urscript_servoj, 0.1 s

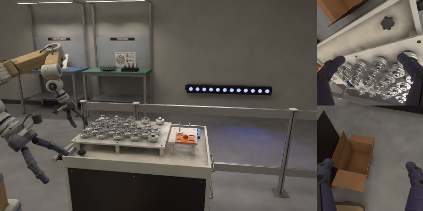R joints 114 43 -111 118 -63 -30 -110, 519 -270 272, 71 1 -71, 2 -100 0, 126, tips 0 -75 146, 0 74 147. L joints 117 40 -122 131 -67 -20 142, 405 284 190, 44 5 -90, -75 57 -34, 95, tips 0 57 146, 0 -54 147. Torso joints 567. Base. Camera 819 -879 623, 0 96 -27, 100 0 0
servoj([1.9972, 0.7554, -1.9378, 2.0625, -1.1079, -0.5177, -1.9268]) # right
rq_move(0) # right
set_thumb([0.000, -0.075, 0.146]) # right
set_index([0.000, 0.074, 0.147]) # right
servoj([2.0450, 0.7041, -2.1342, 2.2817, -1.1733, -0.3515, 2.4735]) # left
rq_move(64) # left
set_thumb([0.000, 0.057, 0.146]) # left
set_index([0.000, -0.054, 0.147]) # left
set_torso([0.567])
set_base([0.000, 0.000, 0.0000])

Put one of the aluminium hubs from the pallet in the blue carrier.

servoj([1.9958, 0.7560, -1.9384, 2.0634, -1.1068, -0.5196, -1.9271]) # right
set_thumb([0.000, -0.074, 0.146]) # right
servoj([1.9744, 0.6731, -2.1471, 2.1687, -1.1367, -0.2817, 2.5050]) # left
rq_move(93) # left
set_thumb([0.000, 0.051, 0.146]) # left
set_index([0.000, -0.043, 0.147]) # left
set_base([0.000, 0.000, -0.0001])
